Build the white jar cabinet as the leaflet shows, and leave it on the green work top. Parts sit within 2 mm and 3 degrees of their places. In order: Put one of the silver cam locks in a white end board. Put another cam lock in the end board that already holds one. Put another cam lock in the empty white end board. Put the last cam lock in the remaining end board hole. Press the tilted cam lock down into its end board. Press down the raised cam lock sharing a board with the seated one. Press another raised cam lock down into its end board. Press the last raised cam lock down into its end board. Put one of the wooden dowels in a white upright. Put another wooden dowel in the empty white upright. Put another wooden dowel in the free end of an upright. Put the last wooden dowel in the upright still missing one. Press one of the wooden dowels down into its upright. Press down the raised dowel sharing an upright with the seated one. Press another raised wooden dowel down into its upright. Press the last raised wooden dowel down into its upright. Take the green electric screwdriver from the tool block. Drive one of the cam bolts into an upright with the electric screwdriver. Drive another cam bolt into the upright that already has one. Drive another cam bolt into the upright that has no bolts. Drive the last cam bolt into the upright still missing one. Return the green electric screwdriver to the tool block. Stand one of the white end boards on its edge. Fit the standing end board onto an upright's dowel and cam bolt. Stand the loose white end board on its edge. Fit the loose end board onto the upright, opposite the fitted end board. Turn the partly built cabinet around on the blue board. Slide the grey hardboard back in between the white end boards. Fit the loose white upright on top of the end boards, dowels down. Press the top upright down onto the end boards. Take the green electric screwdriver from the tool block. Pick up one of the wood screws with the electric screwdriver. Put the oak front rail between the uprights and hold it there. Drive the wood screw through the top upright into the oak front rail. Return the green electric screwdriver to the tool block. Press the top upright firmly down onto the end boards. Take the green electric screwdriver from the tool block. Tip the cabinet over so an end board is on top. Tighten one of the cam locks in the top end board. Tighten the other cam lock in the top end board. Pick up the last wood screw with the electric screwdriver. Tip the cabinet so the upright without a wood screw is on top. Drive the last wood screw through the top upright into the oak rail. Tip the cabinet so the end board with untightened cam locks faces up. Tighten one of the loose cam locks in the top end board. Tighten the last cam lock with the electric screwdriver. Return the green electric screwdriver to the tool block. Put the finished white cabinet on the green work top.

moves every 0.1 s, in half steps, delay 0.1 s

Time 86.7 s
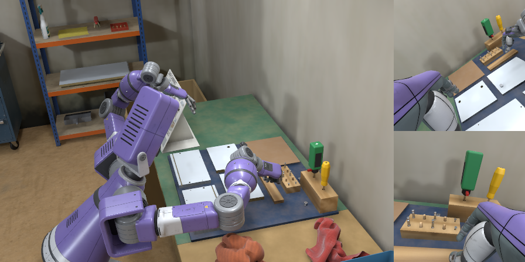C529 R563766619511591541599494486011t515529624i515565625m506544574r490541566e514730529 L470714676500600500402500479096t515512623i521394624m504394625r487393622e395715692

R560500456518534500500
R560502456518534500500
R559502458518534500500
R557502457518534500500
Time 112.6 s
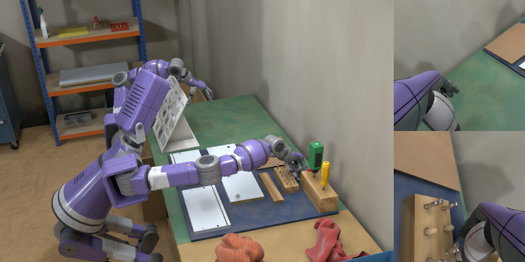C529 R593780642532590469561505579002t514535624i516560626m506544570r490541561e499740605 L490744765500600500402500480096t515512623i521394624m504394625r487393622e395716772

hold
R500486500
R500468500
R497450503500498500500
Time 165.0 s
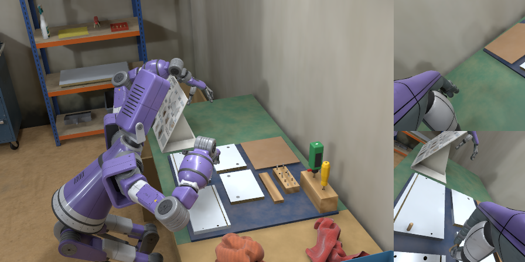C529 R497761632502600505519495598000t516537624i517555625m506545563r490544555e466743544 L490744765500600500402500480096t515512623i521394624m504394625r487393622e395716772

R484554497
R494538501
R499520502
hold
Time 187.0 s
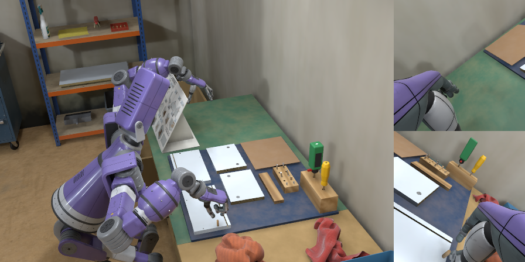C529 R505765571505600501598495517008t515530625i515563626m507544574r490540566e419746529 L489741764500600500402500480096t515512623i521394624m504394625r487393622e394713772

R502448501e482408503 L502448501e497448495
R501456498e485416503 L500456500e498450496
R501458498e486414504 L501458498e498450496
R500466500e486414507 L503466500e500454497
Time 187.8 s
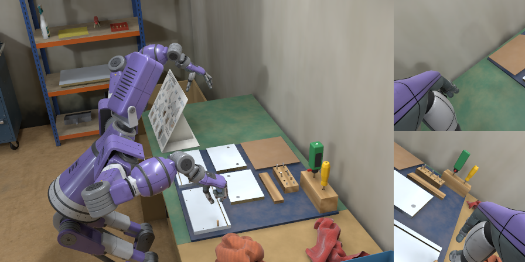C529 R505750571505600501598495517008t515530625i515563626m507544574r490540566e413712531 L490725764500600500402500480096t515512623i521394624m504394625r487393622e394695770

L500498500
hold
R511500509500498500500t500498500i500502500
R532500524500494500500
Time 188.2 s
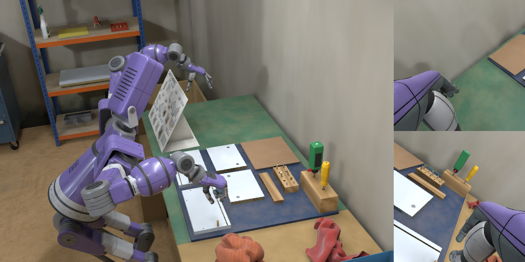C529 R505750571505600501598495517008t515530625i515563626m507544574r490540566e413712531 L490725765500600500402500480096t515512623i521394624m504394625r487393622e394695770

R555502543500490500500
R575502560500486500500
R586502569501486498500
R589504568501486498500e657626542
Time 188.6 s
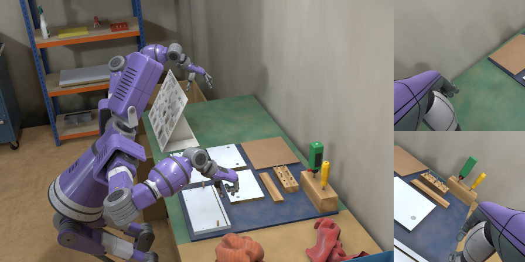C529 R517750581504600501597495525011t515528625i515565626m507544575r490540566e430721530 L490725765500600500402500480096t515512623i521394624m504394625r487393622e394695770

R589504568500484500500
R588500573498482499500
R588502573498484499500
R586502571500484497500
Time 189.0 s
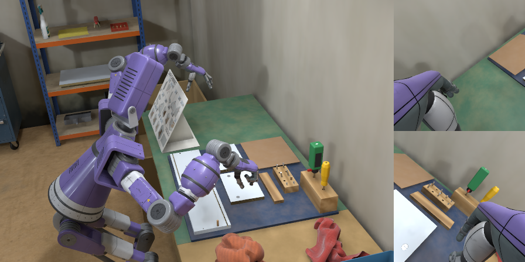C529 R536750595504600502593495536011t515528625i515565626m507544575r490540566e460742543 L490725765500600500402500480096t515512623i521394624m504394625r487393622e394695770

R586502571500484497500
R588502570500484497500
R589502571500484497500
R589502571500484497500
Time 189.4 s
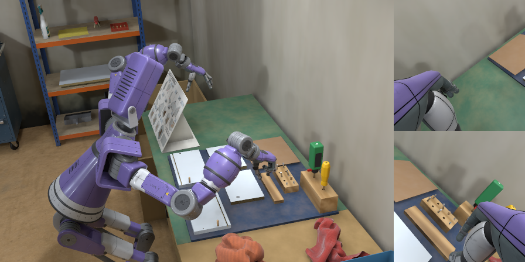C529 R554751610504600503588495547011t515528625i515565626m507544575r490540566e478745560 L490725765500600500402500480096t515512623i521394624m504394625r487393622e394695770

R587504567500484497500
R590506570500484497500
R583516563500486497500
R570530553500488497500
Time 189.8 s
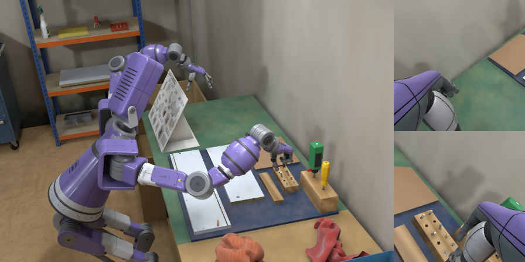C529 R572752625503600503582496557011t515528625i515565626m507544575r490540566e490740580 L490725765500600500402500480096t515512623i521394624m504394625r487393622e394695770

R553546536500492497500
R539556525
R527558515501498496500
R516554508
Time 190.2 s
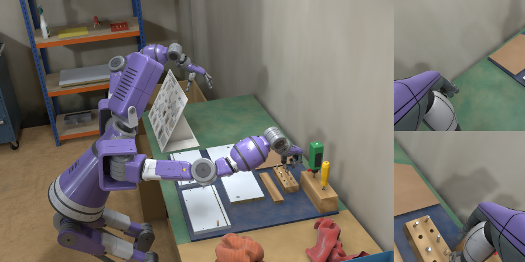C529 R581761632503600503579496561011t515528625i515565626m507544575r490540566e494736596 L490725765500600500402500480096t515512623i521394624m504394625r487393622e394695770

R509540505
hold
hold
hold
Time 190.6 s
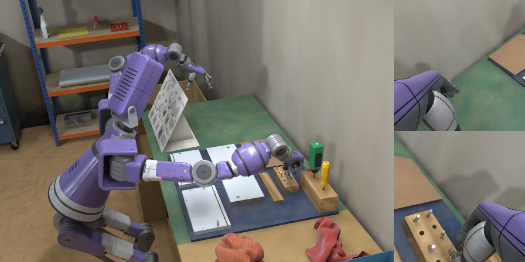C529 R583769633504600504579494561011t515528625i515565626m507544575r490540566e494739598 L490725765500600500402500480096t515512623i521394624m504394625r487393622e394695770

hold
R500510500
R498520499
R500522497
R501518498
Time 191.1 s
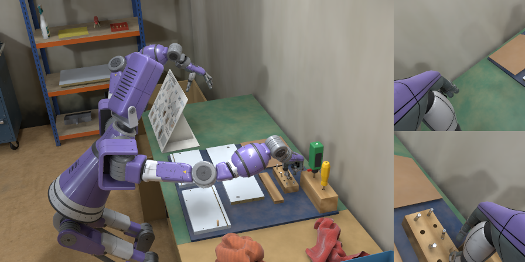C529 R583771633505600504579494561011t515528625i515565626m507544575r490540566e494741597 L490725765500600500402500480096t515512623i521394624m504394625r487393622e394695770

hold
R499504502
hold
Rt500506500i500495500
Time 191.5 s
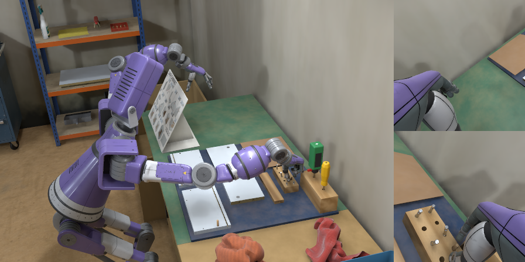C529 R583773633505600504579494561011t515528624i515565626m507544575r490540566e494742597 L490725765500600500402500480096t515512623i521394624m504394625r487393622e394695770

hold
Ri500494500
Rt500506500i501494500
Rt500505500i501494500
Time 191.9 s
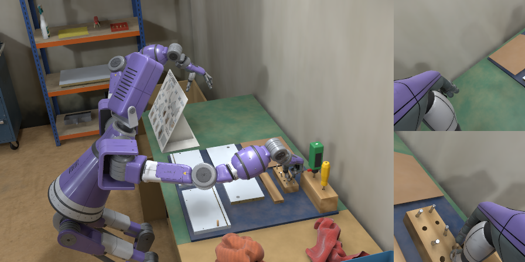C529 R583773633505600504579494561004t515533625i515560626m507544575r490540566e494742597 L490725765500600500402500480096t515512623i521394624m504394625r487393622e394695770

Rt500506500i501494500
Rt500506500i500494500
Rt500504499i500496499
Rt501508497i501492497m500500498r500500498
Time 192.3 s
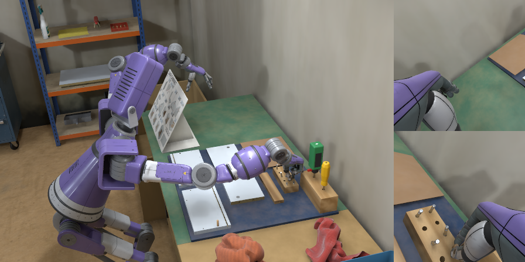C529 R583773633505600504579494561000t515536625i516556627m506544575r490540566e494742597 L490725765500600500402500480096t515512623i521394624m504394625r487393622e394695770

Rt501510496i502491496m500500497r500500497
Ri501492496m500500497
Ri501493497m500500497r500500497
Rm500500497r500500497
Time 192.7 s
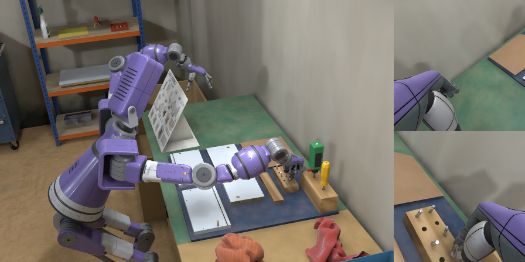C529 R583773633505600504579494561000t514536625i516554626m507544572r490540564e494742597 L490725765500600500402500480096t515512623i521394624m504394625r487393622e394695770

hold
Rm500500497r500500497
hold
Rm500500497r500501497
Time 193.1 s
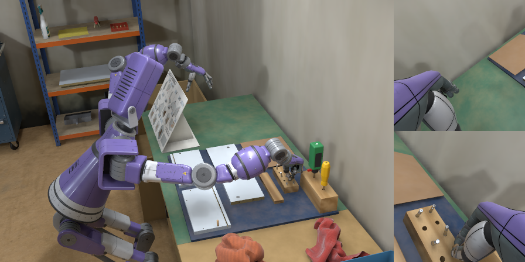C529 R583773633505600504579494561000t515537624i516555626m507544569r490540560e494742597 L490725765500600500402500480096t515512623i521394624m504394625r487393622e394695770

Rt501508498m500500497
R502496501t501505499i501495498m500500497
R502486501m500500499r500501500
R500474500m500500501r500500501
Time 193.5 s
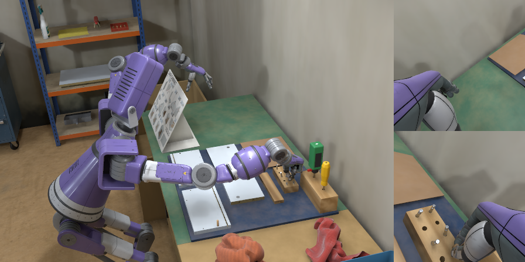C529 R583773633504600504579494561000t514537625i516555626m507544565r490541558e494742597 L490725765500600500402500480096t515512623i521394624m504394625r487393622e394695770

R498468499m500500502r500500502
R500462500
R500446500
R492432504500498500500
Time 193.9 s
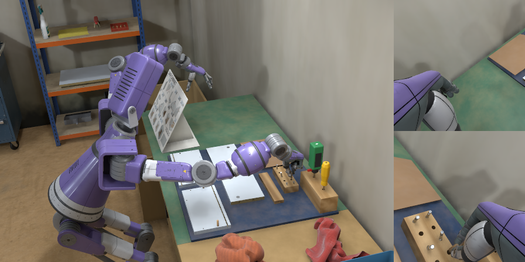C529 R583767633505600504579494561000t515537625i516555626m507544566r490542559e495739597 L490725765500600500402500480096t515512623i521394624m504394625r487393622e394695770

R473428514500496500500t501505498m500500501r500500501e500474484
R450440529500492500500
R425468544499488502500
R406492554499484502500
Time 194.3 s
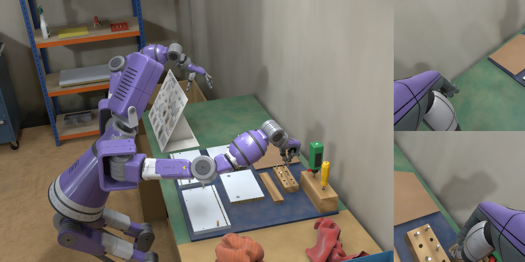C529 R578753636505600504577494564000t515537624i516555626m507544567r490542560e494734595 L490725765500600500402500480096t515512623i521394624m504394625r487393622e394695770

R397500558500484500500t501507498i501493498
R397502558502484501500m500500499r500500499
R399502559500484503500t501508498i501492497m500500498r500501498
R400502558500484503500t502509498i502491497m500500497r500501497
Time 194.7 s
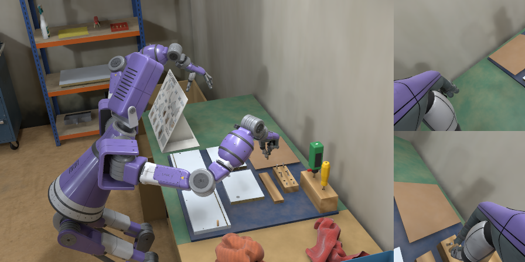C529 R558751648505600504569494572000t515537624i516555626m507544567r490542560e492744587 L490725765500600500402500480096t515512623i521394624m504394625r487393622e394695770

R398502561500482503500e494518492
R400502558502484501500m500501498r500501498
R400500558502484501500t501509497i501491497m500501498
R399500559502484501500
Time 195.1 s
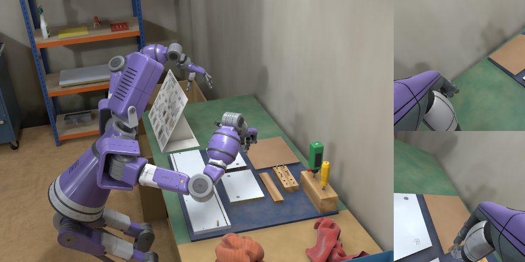C529 R537752660504600504561494579000t515537625i517555626m507544564r490543557e491748586 L490725765500600500402500480096t515512623i521394624m504394625r487393622e394695770

R399500559500484503500
R398502561500482503500
R400500558499484502500
R400500558500484500500
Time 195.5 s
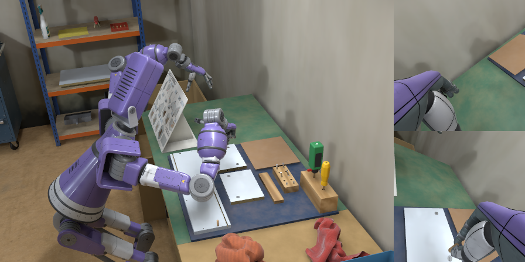C529 R515752672503600505551494586000t515537624i517555626m507545563r490543556e491750591 L490725765500600500402500480096t515512623i521394624m504394625r487393622e394695770

R402500556500484500500
R402500556500484503500
R400500558500484503500
R400500558500484500500
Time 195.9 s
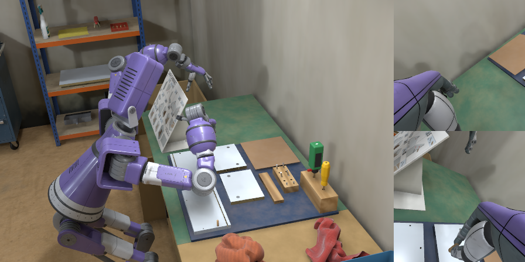C529 R494752684503600505541494591000t515537624i517555626m507545563r490543556e493751601 L490725765500600500402500480096t515512623i521394624m504394625r487393622e394695770

R399500559500484500500t502507498i501491497e507468558
R404510556500484500500t502508497i501490496e508450540
R419538547500486500500e503476531
R437564536502490501500r500500499e494516526
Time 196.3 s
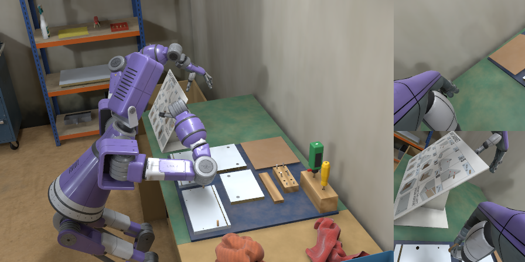C529 R474753696503600505530495595000t515537624i516555626m507545563r490543556e494745613 L490725765500600500402500480096t515512623i521394624m504394625r487393622e394695770

R461578522t501508498i501493498
R483574512502498501500t501507498i501494498
R495556503t501505499i501496499m500499502r500499502
R499534502m500499503r500499503
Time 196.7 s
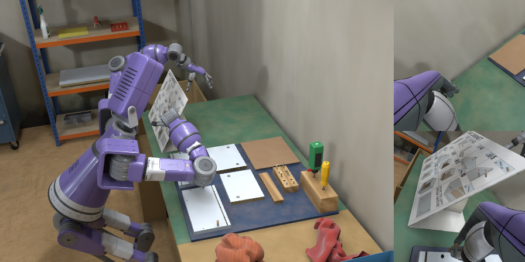C529 R464765701502600505526494596000t515537624i516555626m507545563r490543556e493751616 L490725765500600500402500480096t515512623i521394624m504394625r487393622e394695770

R500516500t500504499m500499504r500499503
Rr500499502
hold
hold
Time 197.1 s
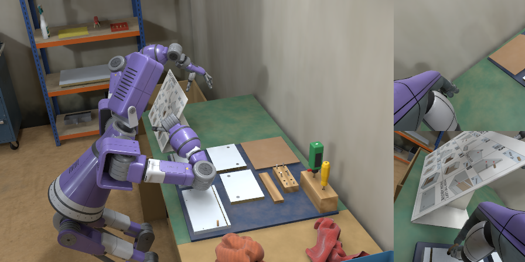C529 R464771702502600505526494596000t515536624i517555626m507544567r490542559e492754615 L490725765500600500402500480096t515512623i521394624m504394625r487393622e394695770

R501502498
R503502497
R503502497
hold
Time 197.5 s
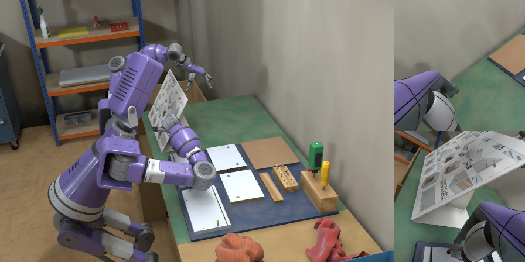C529 R464772702502600506526494596000t515537624i517555626m507544567r490541559e492754614 L490725765500600500402500480096t515512623i521394624m504394625r487393622e394695770

hold
R500502500
R502504501
R502506501
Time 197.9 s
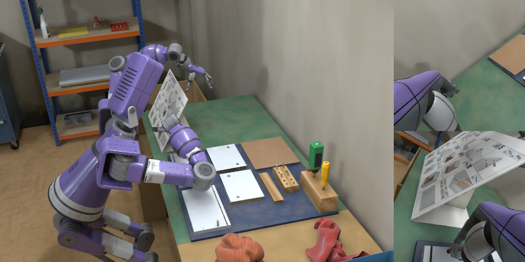C529 R464772701502600506526494596000t515537624i517555626m507544567r490541559e492754614 L490725765500600500402500480096t515512623i521394624m504394625r487393622e394695770

R500506500
R500506500
R500506500
hold
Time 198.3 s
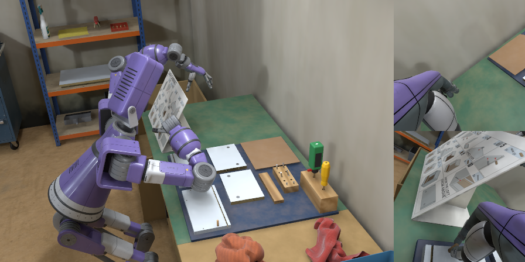C529 R464773701502600506526494596000t515537624i517555626m507544567r490541559e492755614 L490725765500600500402500480096t515512623i521394624m504394625r487393622e394695770

hold
hold
Rt500502499i500497499
Rt499500500i500499500
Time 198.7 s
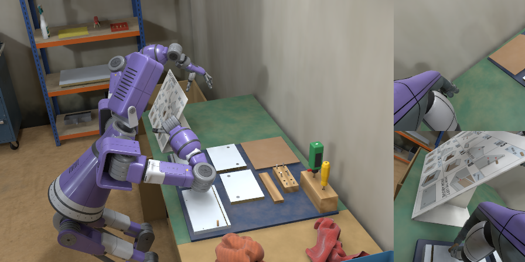C529 R464774701502600506526494596000t515537624i517555626m507544567r490541559e491755614 L490725765500600500402500480096t515512623i521394624m504394625r487393622e394695770

Rt500499500i500501500
Rt500498500i500502500
Rt501498500i500503500
Rt501497500i500503500
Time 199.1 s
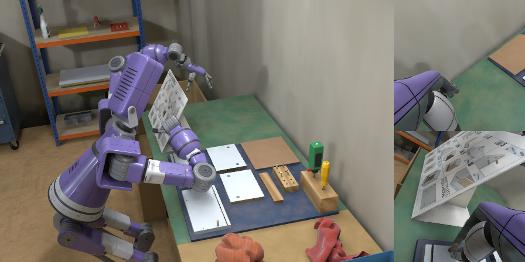C529 R465774701502600505526494596001t515535624i516557626m507544567r490541559e491755614 L490725765500600500402500480096t515512623i521394624m504394625r487393622e394695770

Rt500495500i499506500m500500502r500499503
Rt500496500r500499505
Rm500501503r500499505
Rm500500502r500500504
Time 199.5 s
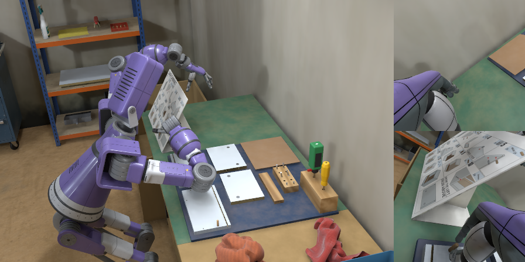C529 R464774701502600506526494596008t515530624i516562626m507544569r490540563e491755614 L490725765500600500402500480096t515512623i521394624m504394625r487393622e394695770

Rm500500502r500500502
Rm499500502
R500494500m499500502
R500484500m500500502
R500476500
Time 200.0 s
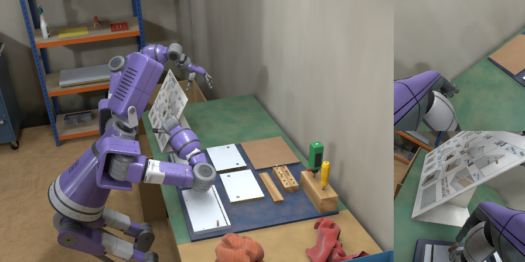C529 R464773701502600505526494596009t515530624i515564626m506544572r490540565e492755614 L490725765500600500402500480096t515512623i521394624m504394625r487393622e394695770

R500474500m500500501
R499480502m500499501
hold
hold
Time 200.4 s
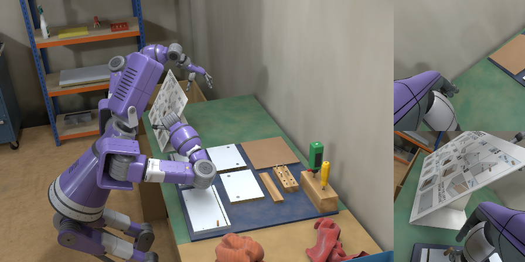C529 R464768701502600506526494596009t515530624i515564626m506544573r490540565e492752615 L490725765500600500402500480096t515512623i521394624m504394625r487393622e394695770

hold
R501496498 L500496500
R500486500e496494502 L498484499e498484499
R500470500e491486505 L498468499e497468497
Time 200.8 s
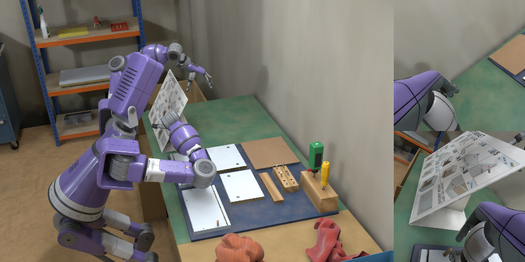C529 R465768701502600505526494596008t515530624i515564626m506543574r490540565e492752615 L490725765500600500402500480096t515512623i521394624m504394625r487393622e394695770

R500454500e488476508 L498454499e498456496
R498446499e490470510 L500444500e499450494
R500450500e491466505 L500448500e499452494
R500456500e492466504 L500456500e498454496
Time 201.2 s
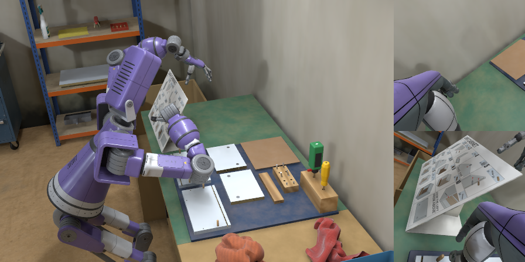C529 R464759701502600506526494596008t515530624i515564626m506543574r490540565e490747617 L489716764500600500402500480096t515512623i521394624m504394625r487393622e394687769

R500458500e492466501 L500460500e497456497
R500456500e492464501 L500456500e497454497
R500458500e492462501 L500456500e497454497
R500456500e492462501 L500456500e498452496
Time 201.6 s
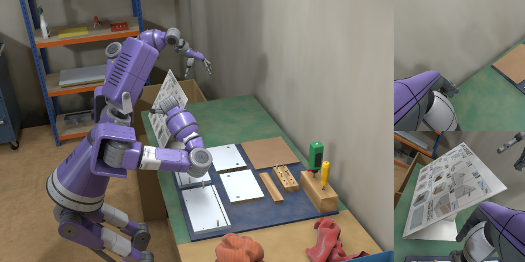C529 R464748701502600506526494596008t515530624i515564626m506543574r490540565e489740617 L489705764500600500402500480096t515512623i521394624m504394625r487393622e393677768

R500458500e489466501 L502460501e498454496
R500468500e487472497 L502470501e498458499
R500484500e487486497 L503484500e499470502
Re491500498
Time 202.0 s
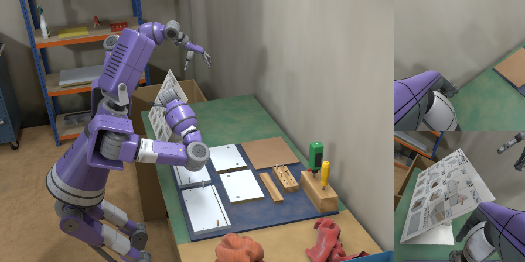C529 R464741701502600506526494596008t515530624i515564626m506543574r490540565e486732617 L489698765500600500402500480096t515512623i521394624m504394625r487393622e393667768

hold
hold
hold
R500498500 L500498500
Rt504502500i499504500m500500501
